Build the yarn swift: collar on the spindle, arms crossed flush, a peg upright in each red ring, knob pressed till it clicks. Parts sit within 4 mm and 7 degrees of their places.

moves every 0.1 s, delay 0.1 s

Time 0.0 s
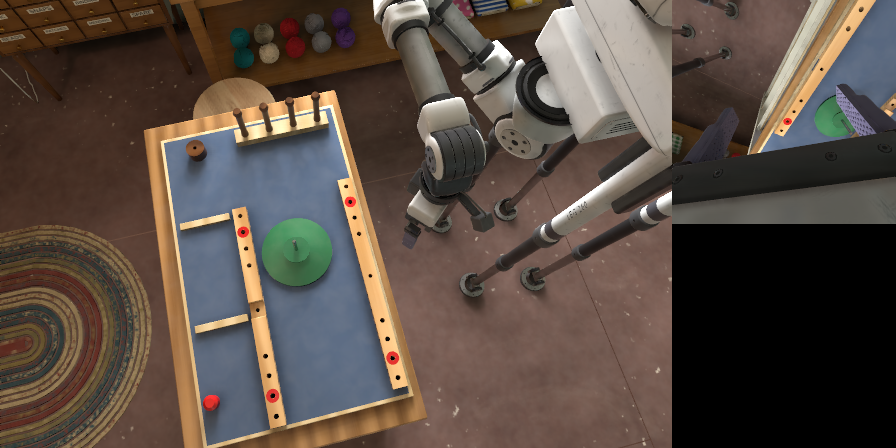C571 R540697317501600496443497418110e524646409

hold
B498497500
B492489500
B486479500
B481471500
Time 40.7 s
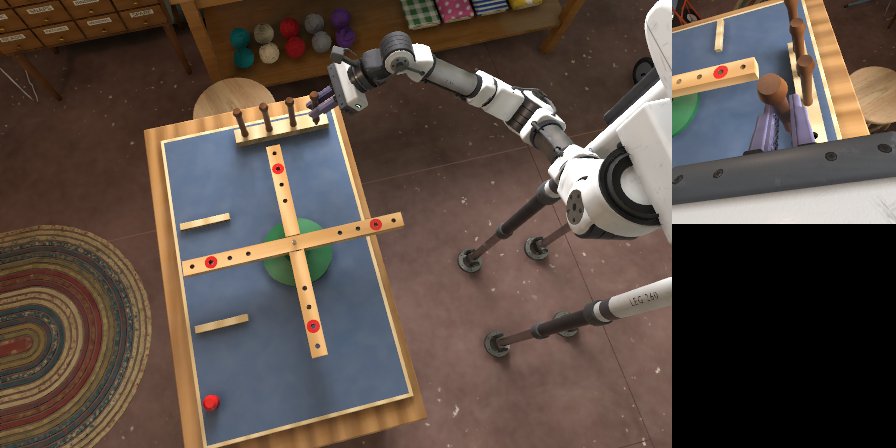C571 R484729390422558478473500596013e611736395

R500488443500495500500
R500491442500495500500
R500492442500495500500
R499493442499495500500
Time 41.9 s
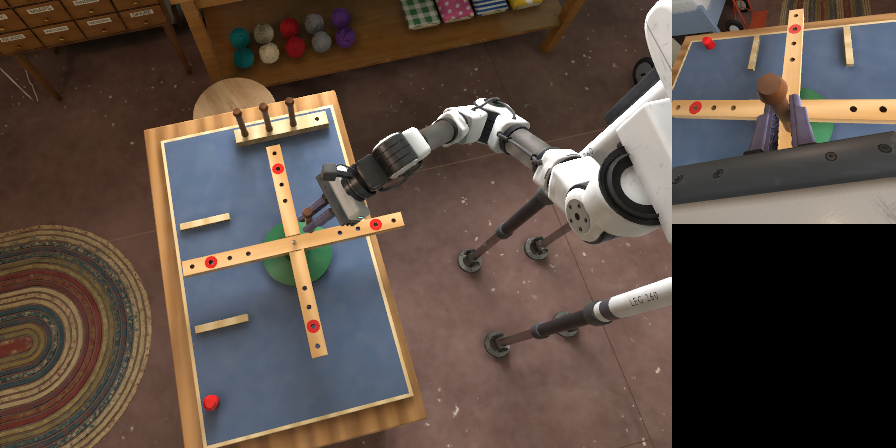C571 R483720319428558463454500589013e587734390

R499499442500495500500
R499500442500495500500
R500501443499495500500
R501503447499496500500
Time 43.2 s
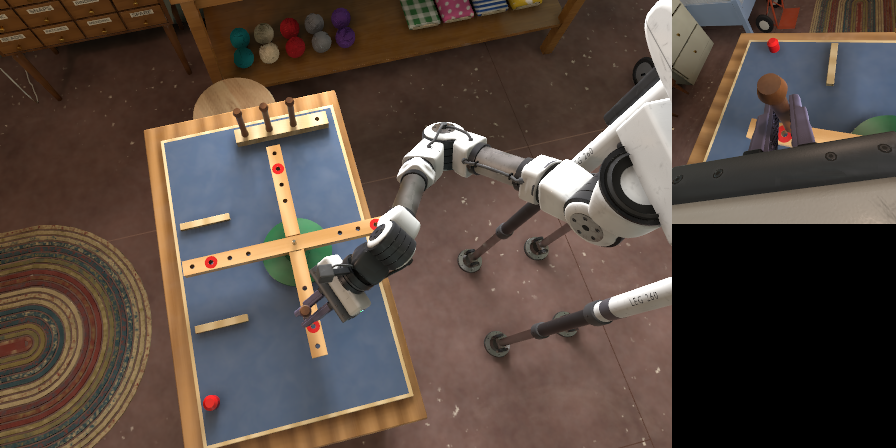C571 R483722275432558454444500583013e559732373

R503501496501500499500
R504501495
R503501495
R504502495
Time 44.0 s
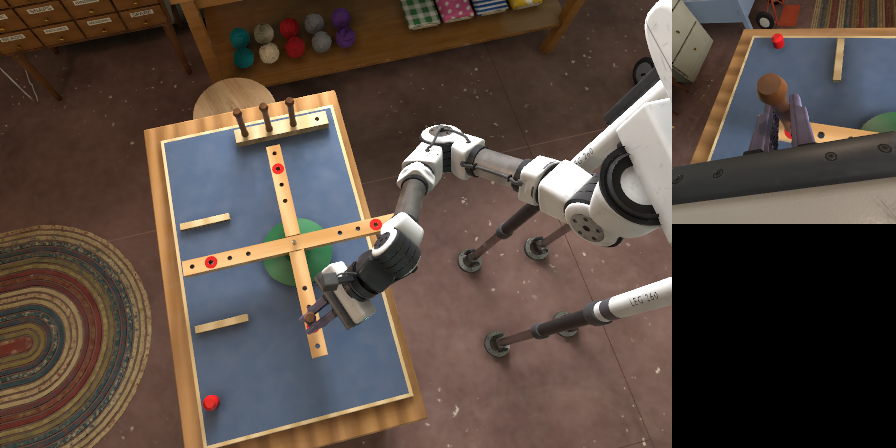C571 R485723272433559455444500583013e558732371

R500506500
R500506499502500501500
R500506499503500501500
R501506499503500501500
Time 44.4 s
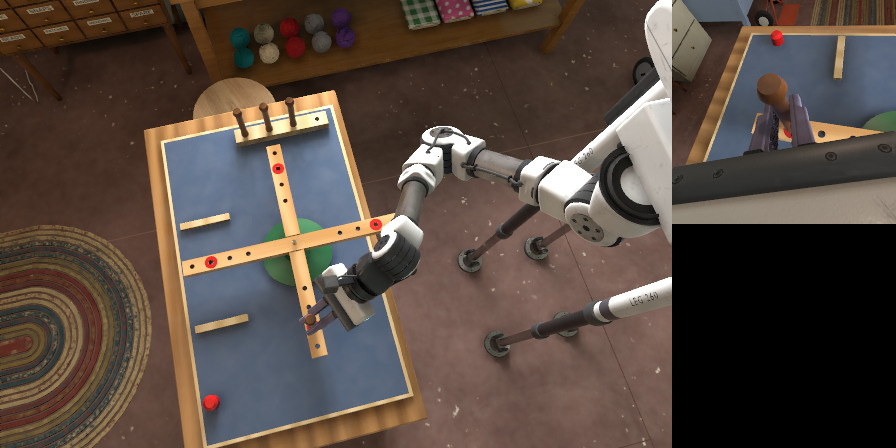C571 R485725272433559456444498583013e559733371

R501506499503500500500
R500506498504500501500
R500505498504500501500
R500506499503500501500
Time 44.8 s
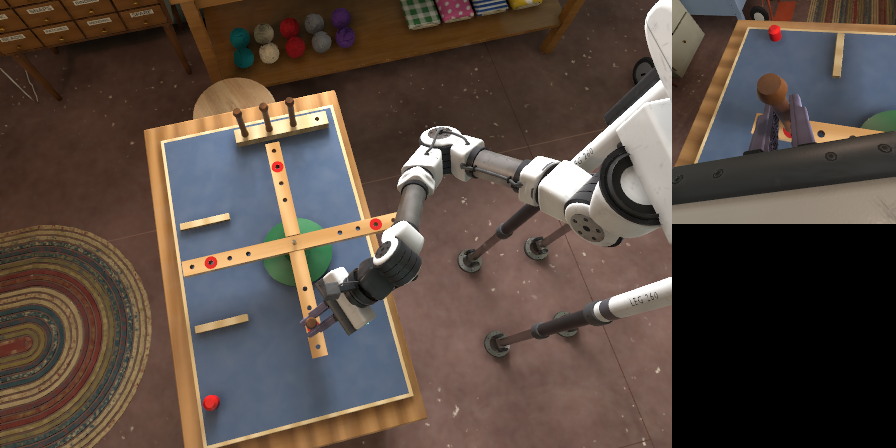C571 R486728271432561459444492582013e557733370

R500506500
R500507500
R500507500
R500507500501500499500
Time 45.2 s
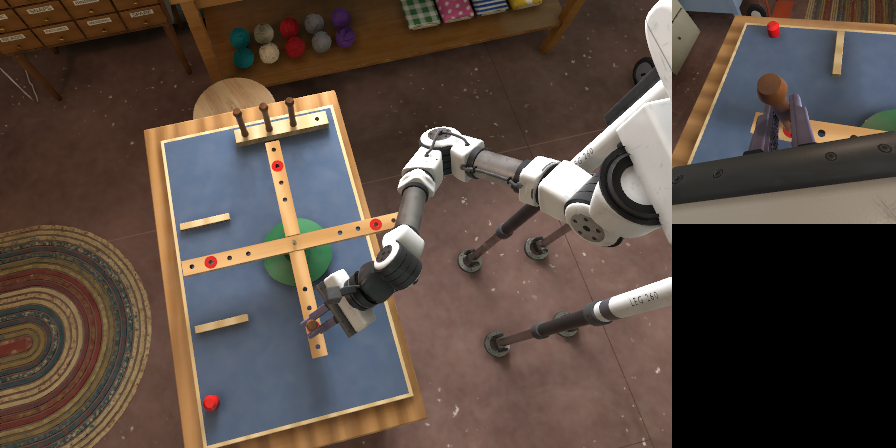C571 R486730271431561460444491582013e558734370

R500507500
R500508500501500500500
R500508500
R500508500
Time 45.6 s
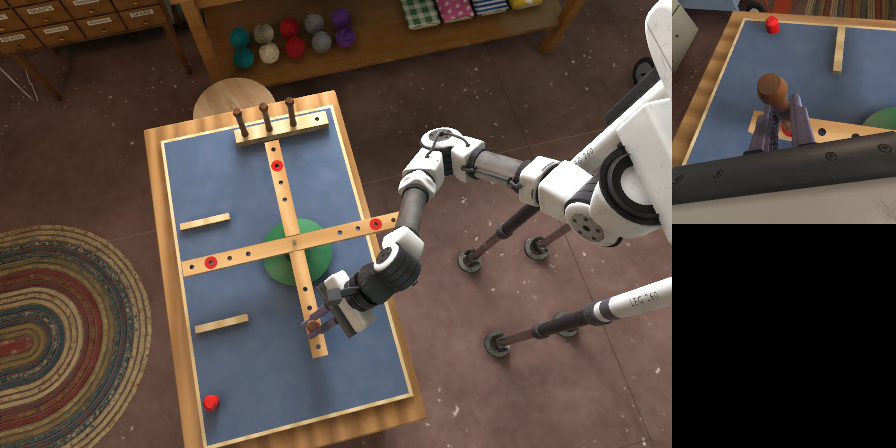C571 R486732271431561460444490582013e559734370

R499506500
hold
hold
R499497501498500499500
R499492502495500498500
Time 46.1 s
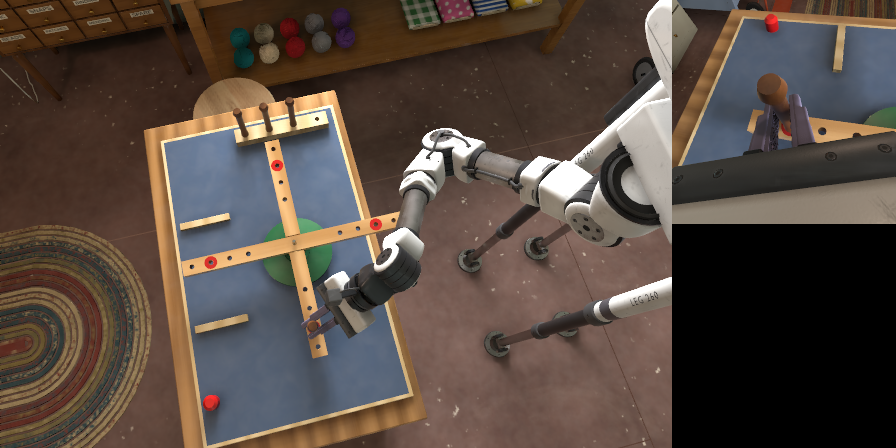C571 R486733271431561460444490582013e559735370

R499489502494500498500
R499490502495500498500
R500493501496500499500
R500496501498500500527
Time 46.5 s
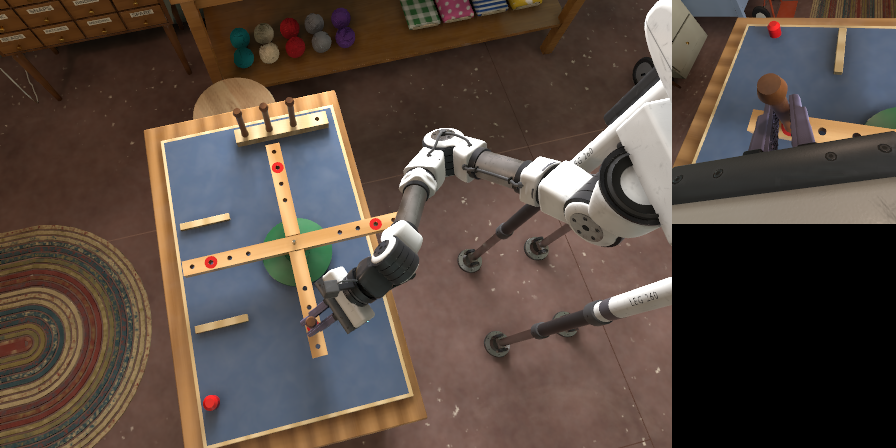C571 R485730272433560456444497583013e560736371

R500499500499500500500
hold
hold
hold
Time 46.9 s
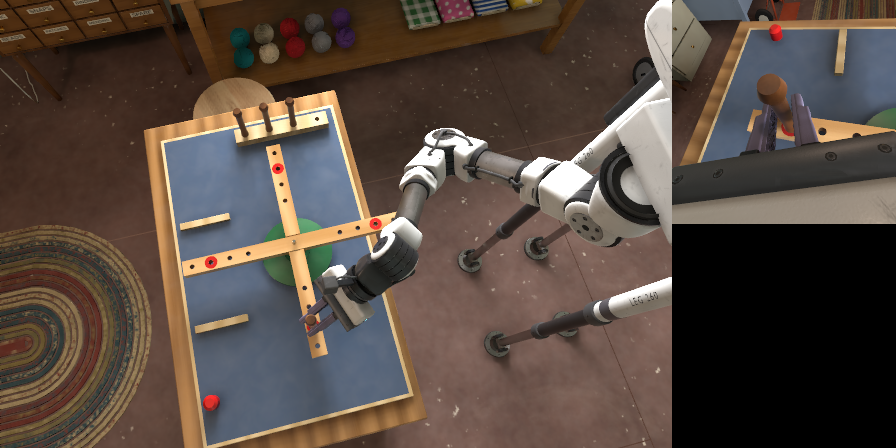C571 R485729272433559455444499583025e561736371

hold
hold
hold
R509499506500502500500
R517499513500504500500
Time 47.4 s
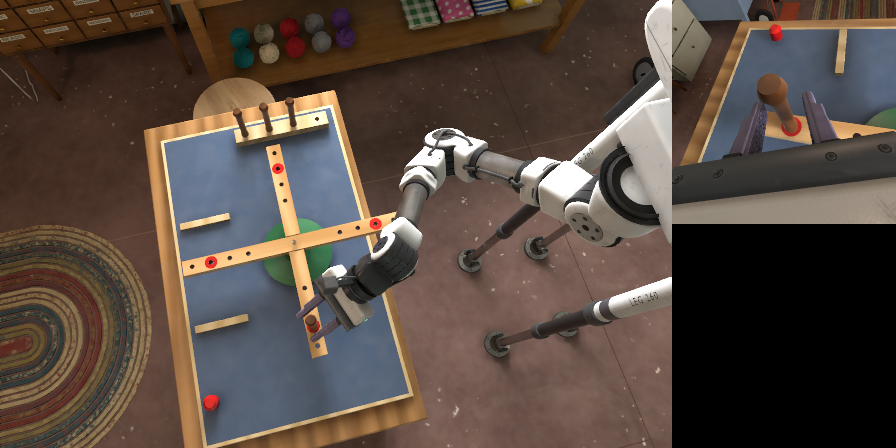C571 R486729273433559456445499583040e561736371

R520499525500506500500e521506515
R516499537500507500500e529506520
R507500548500506500500e536505524
R498501553500504500500e538503524
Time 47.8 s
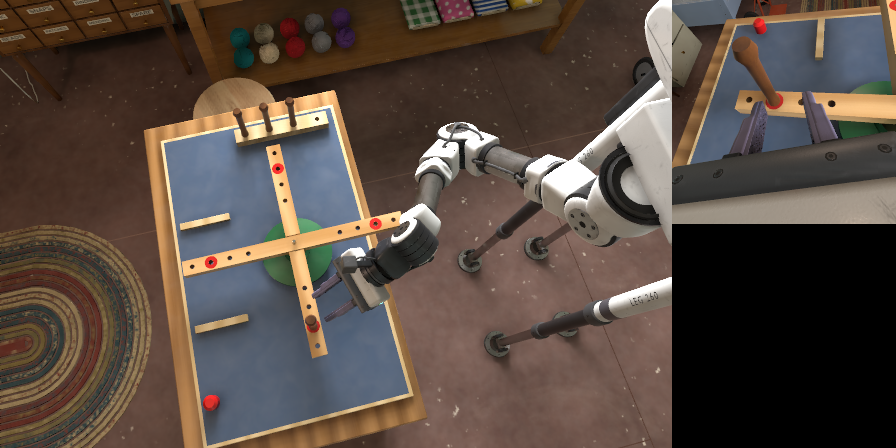C571 R493729287429559461452499588040e573739379

R491502555500503500500e537500523
R489502555500502500500
R489501555500502500500
R490501555
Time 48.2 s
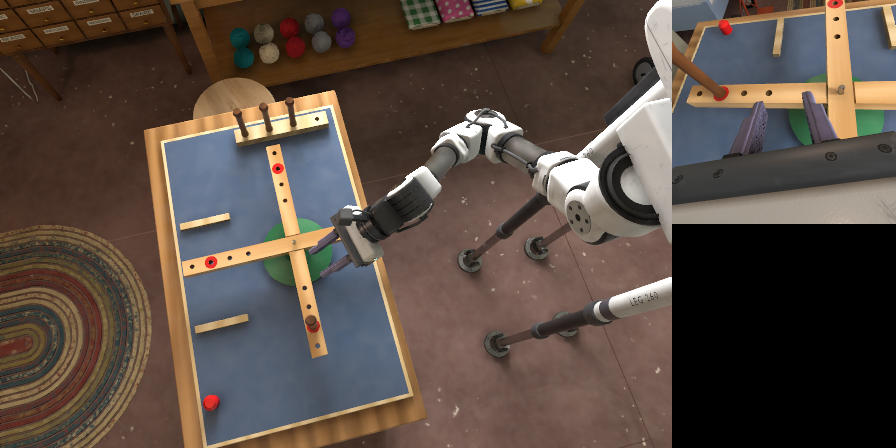C571 R489729307428558463455500589040e585739386

R492501555500502500500
R495502556
R498502556500503500500
R499502556500503500500
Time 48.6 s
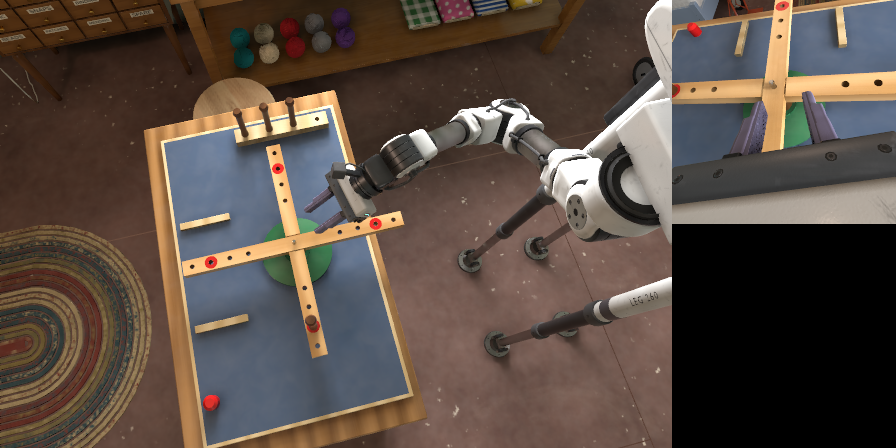C571 R487730330427558465457500590040e597738391

R500503555500504500500
R499504556500505500500
R498505556501506500500
R497506556501506500500
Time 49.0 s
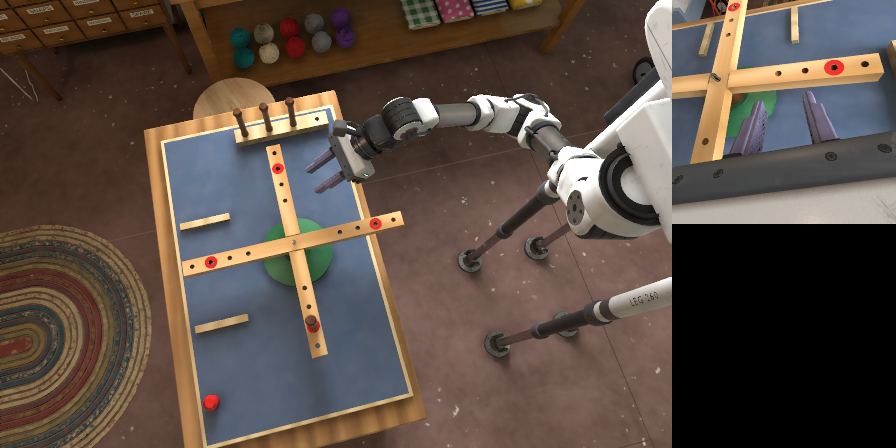C571 R486731353424558470463500593040e608737394

R495507556500506500500
R494508556500505500500
R493509555500505500500
R492509554500505500500
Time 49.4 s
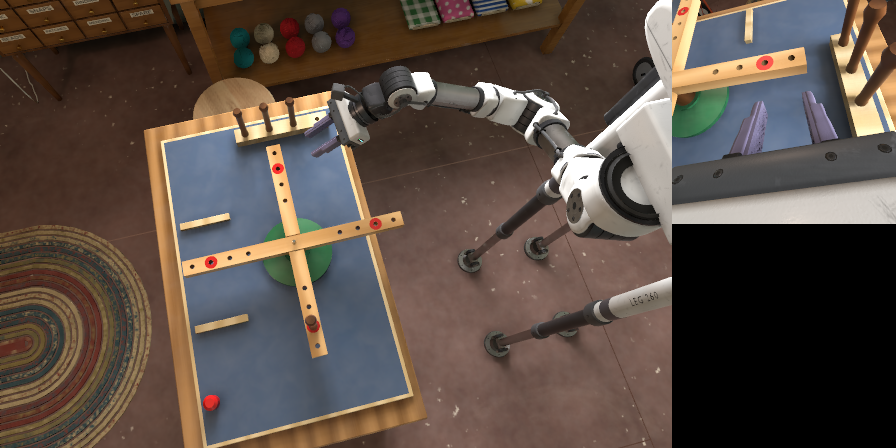C571 R484734377422558476470499595040e613735395

R493509548500504500500
R492508541500503500500
R487509531
R480510520
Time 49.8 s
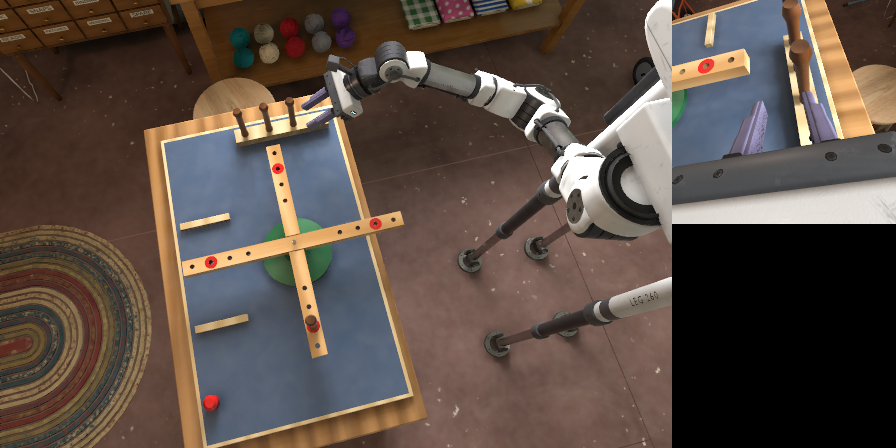C571 R481737396421558479475500597040e613733396

R476510507500501500500
R476508499
R481505496
R487503497
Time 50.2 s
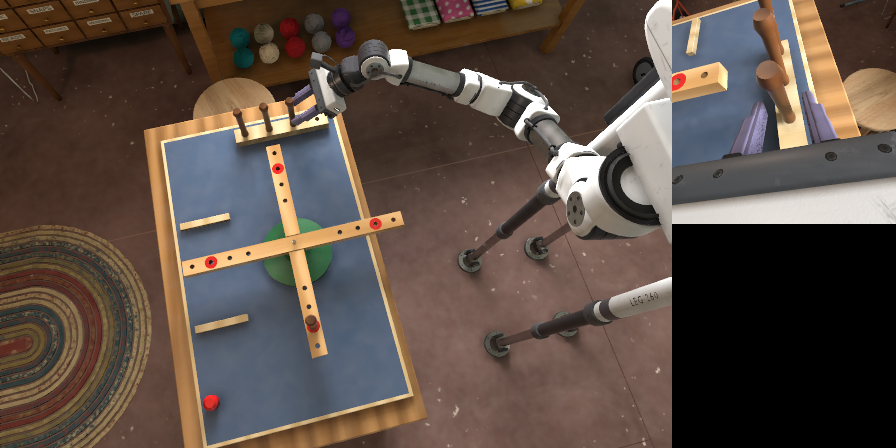C571 R472741398421558480475500597040e605732397

R493501498
hold
R500500500
hold
R500501500500500500485
hold
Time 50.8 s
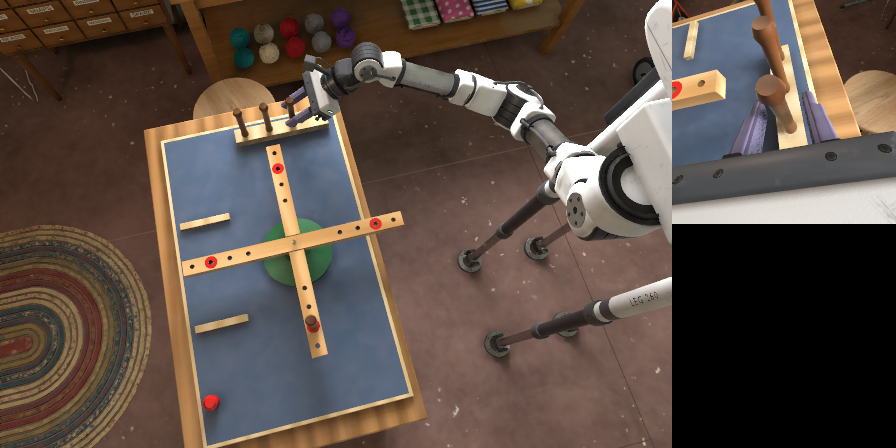C571 R469742398421558480476500597040e602731396

R501501499500500500460
R501500499
hold
hold
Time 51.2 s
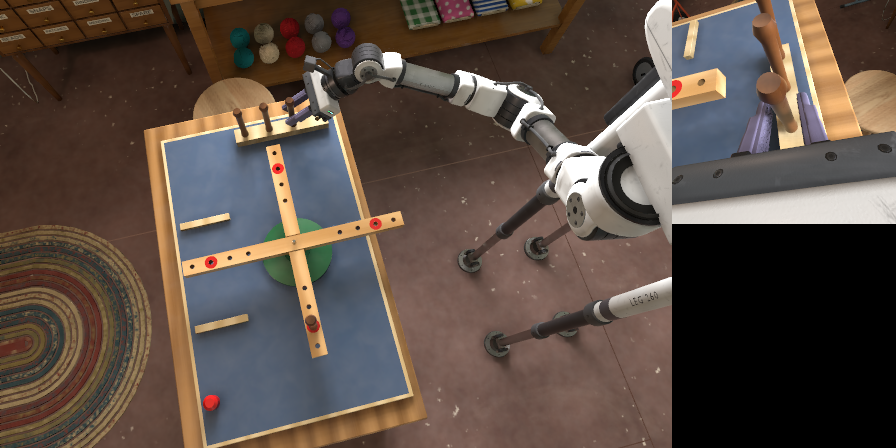C571 R469742397421558480476500597015e603731396

hold
hold
R500498500
R500490500
R501480499
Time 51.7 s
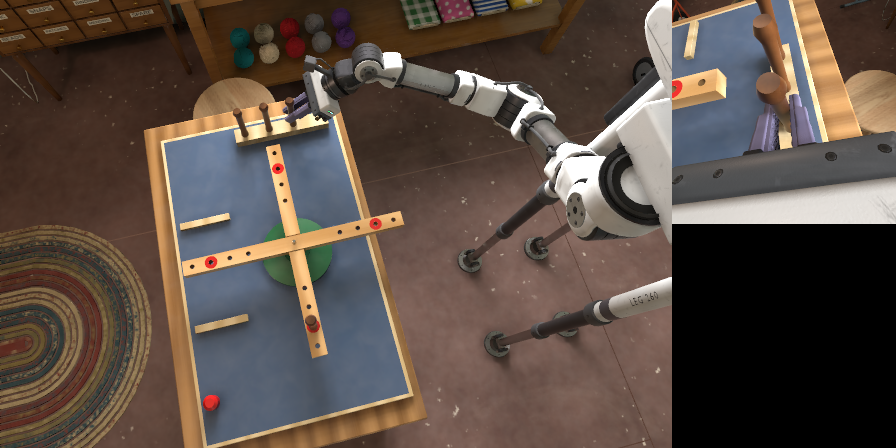C571 R469741397421558480476500597013e602731397

R504475493500497500500
R509475485500493500500
R517477473500488500500
R524481463500483500500
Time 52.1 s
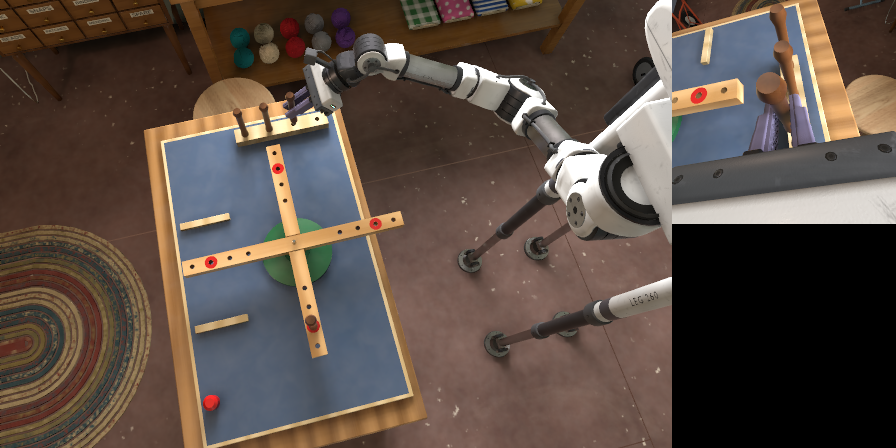C571 R471733395422558477472500596013e603727398

R528485457500481500500
R529488455500480500500
R530491453500480499500
R531493453499480499500
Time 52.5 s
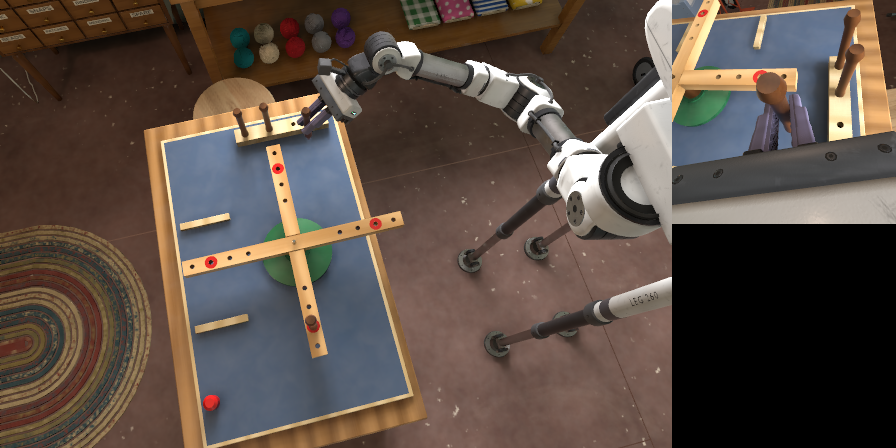C571 R482726378430558459449499586013e607727399

R531494453499480500500
R531495453499480500500
R532496452500480500500
R532496452500480500500
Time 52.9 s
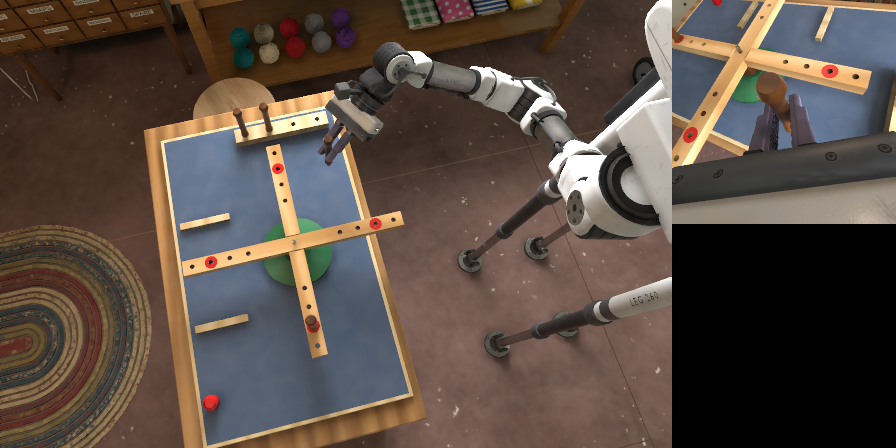C571 R496723356446558439425499566013e609729398

R532497452500480499500
R532498453499480499500
R529499457499481500500
R526500463499483500500
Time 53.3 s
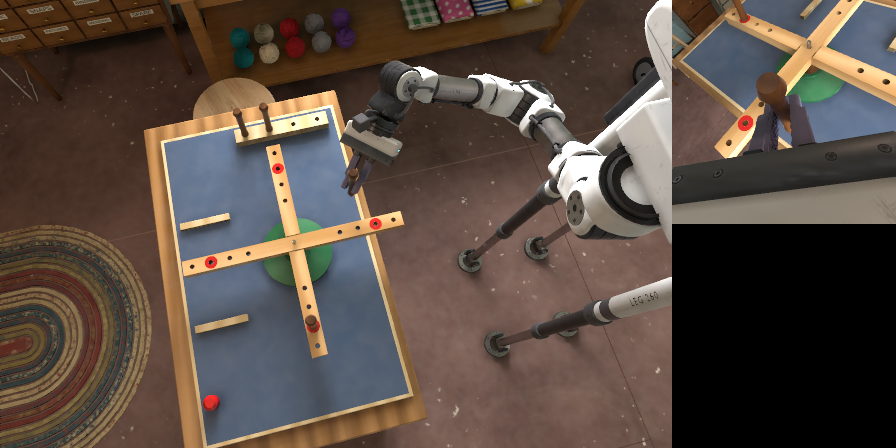C571 R508722339463558428411500546013e608730398

R519500472500487500500
R513501482500492500500
R507500492500496500500
R502500498
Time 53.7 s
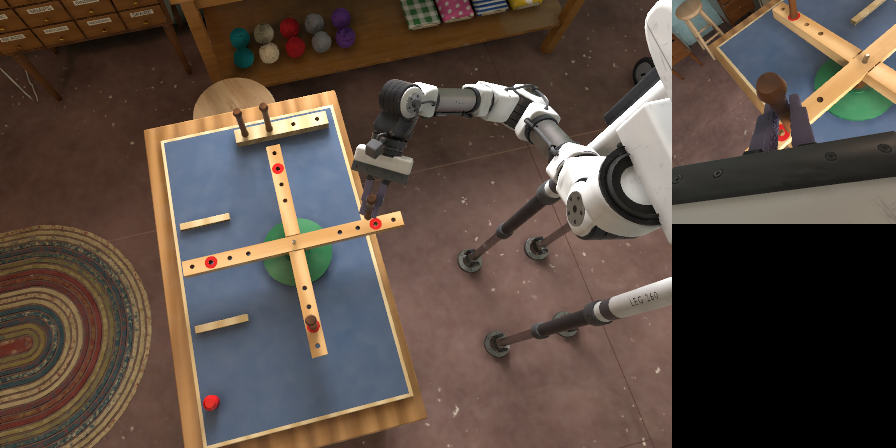C571 R516722327477558422404499528013e606732397

hold
hold
R500500500
R502501500
R504502499
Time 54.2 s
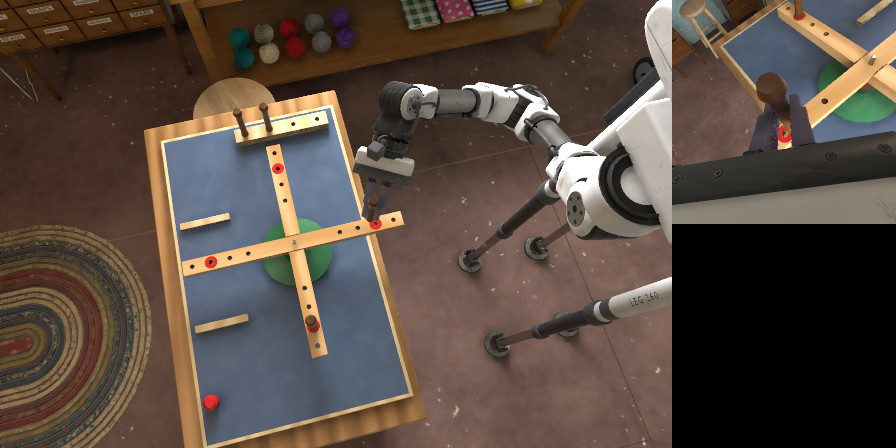C571 R517722327477558422404500527013e605732396

R506502499
R506501499
R506501499
R504502499
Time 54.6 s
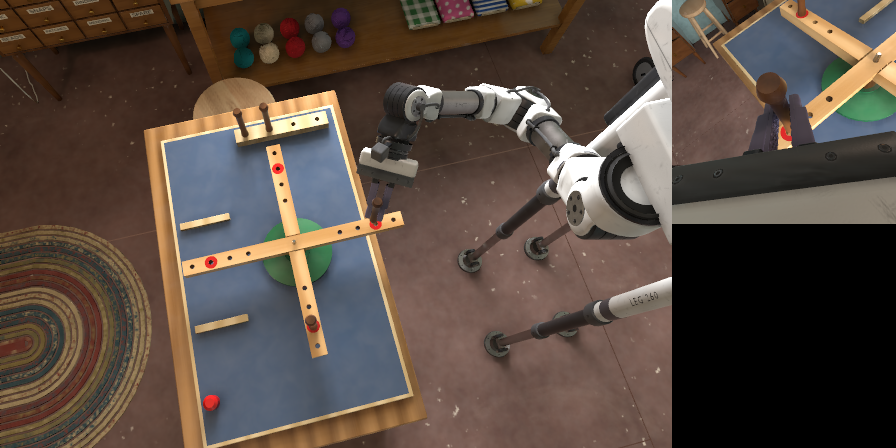C571 R519722326477558422404499528013e607733396

R502504500
R500505501
R500505500
R500505500
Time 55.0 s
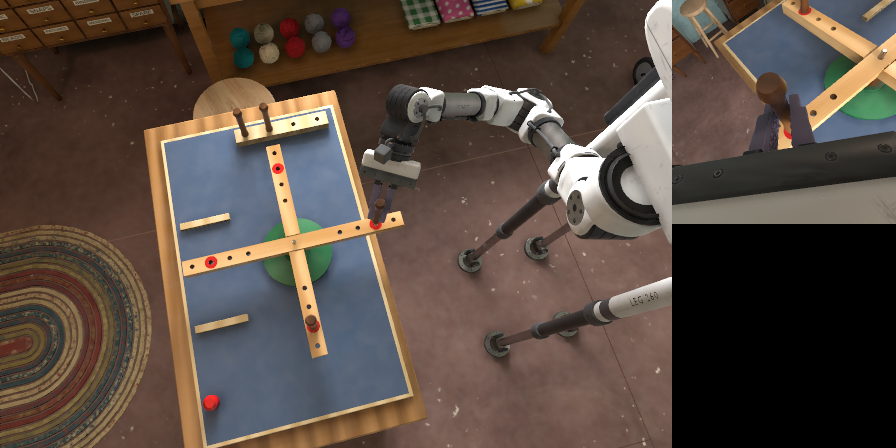C571 R520724326477558422404499527013e609734396

R501506500500500502500
R501506501499500503500
R502505500499500503500
R502505500499500503500
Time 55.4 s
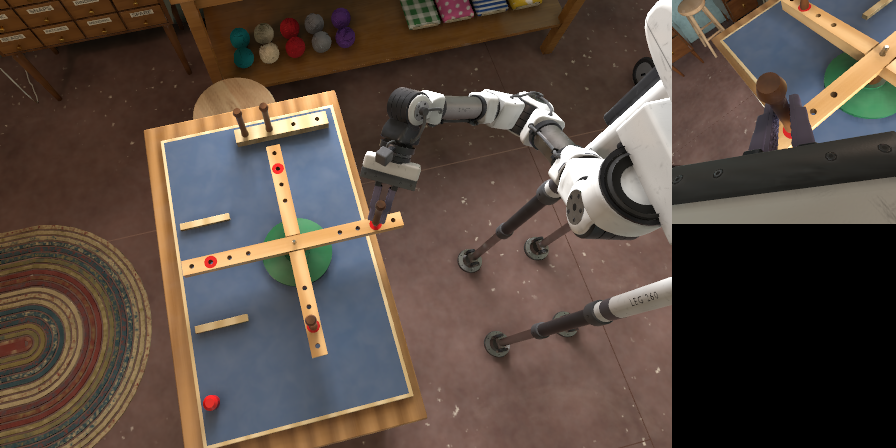C571 R520726326476557421404498527013e610736394

R502505500499500504500
R501505500499500504500
R501505501
R500506500500500501500
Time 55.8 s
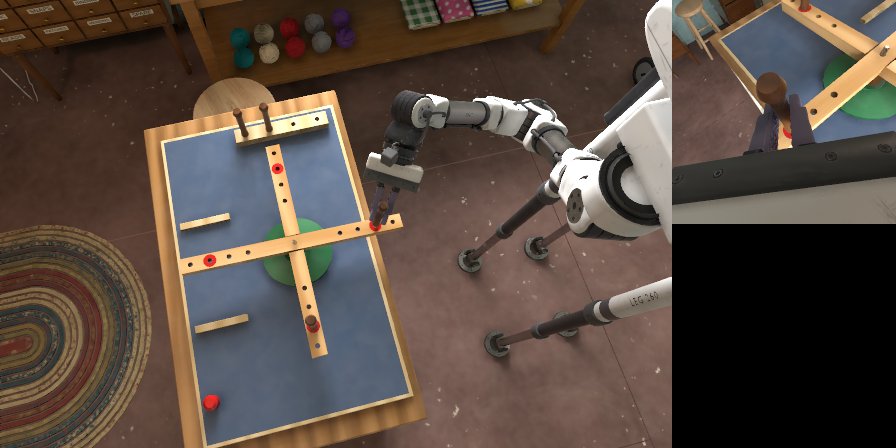C571 R521728326473555421404493528013e614740392

R500506500
R500507500500500501500
R500507500
R499507500
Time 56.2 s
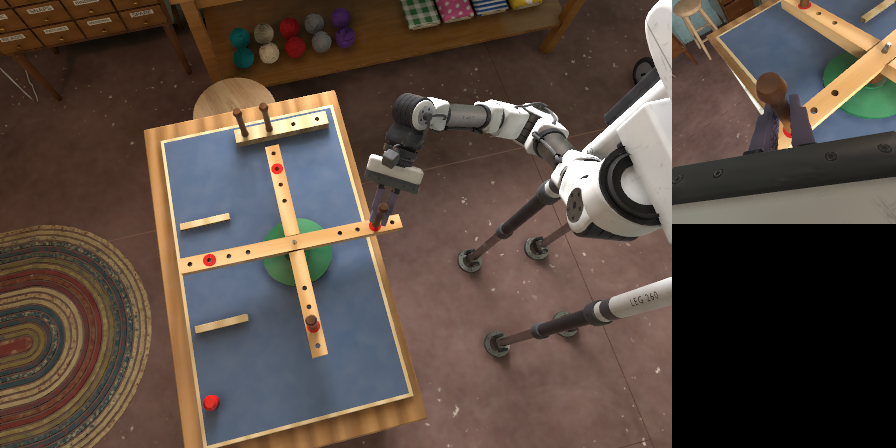C571 R521730326472554420404492528013e615742390

R499507500
R499507499
R500508499500500501500e501507494
Re501507494
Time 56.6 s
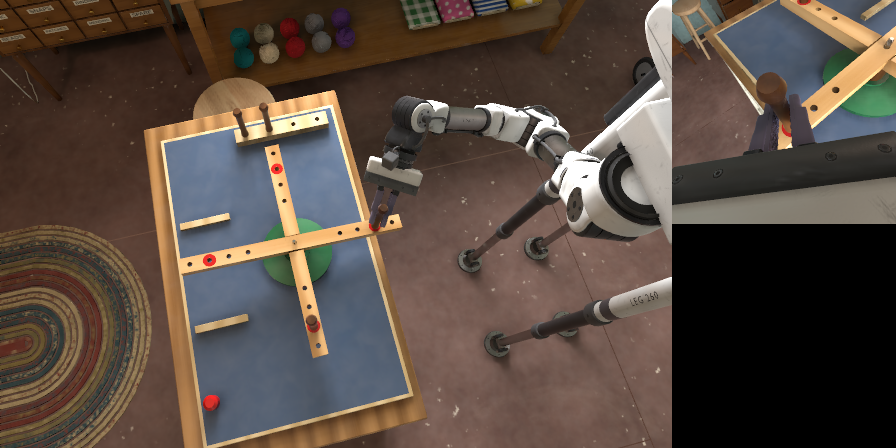C571 R521732326472554420404491528013e616743389

R500504500
hold
hold
R499501500501500498500
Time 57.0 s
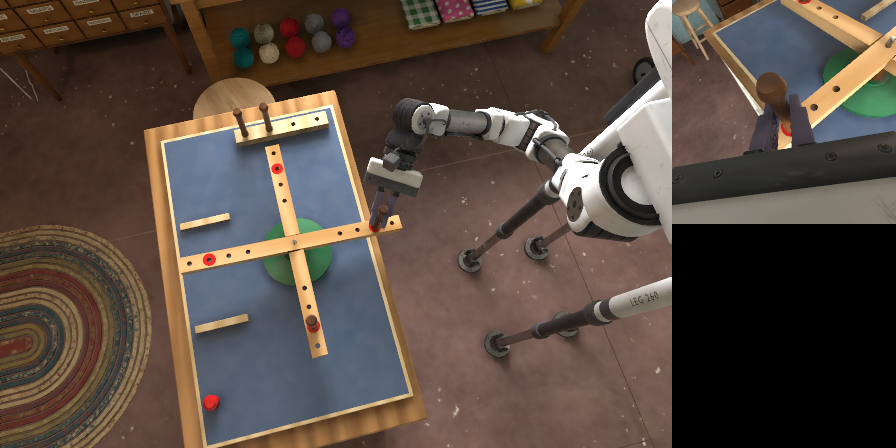C571 R521734326471553420404490528013e616745388

R498496499501500496500
R498492499502500494500
R498490499502500494500
R498491499502500495500
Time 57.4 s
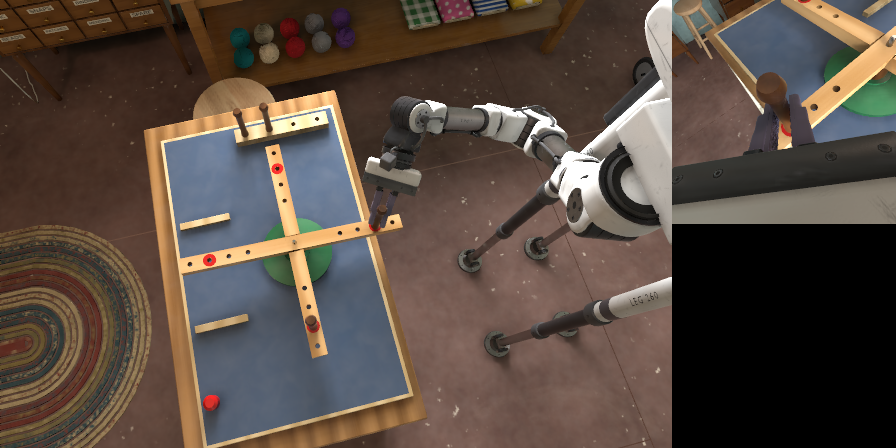C571 R520732326474555421404495527013e614742390

R498493500501500497500
R499496500500500498527
hold
hold
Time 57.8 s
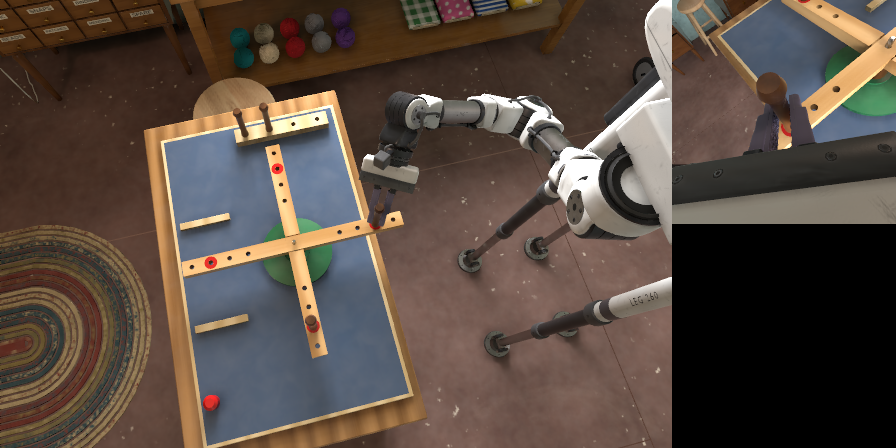C571 R520729326477558422404499527013e610738393

hold
hold
hold
hold
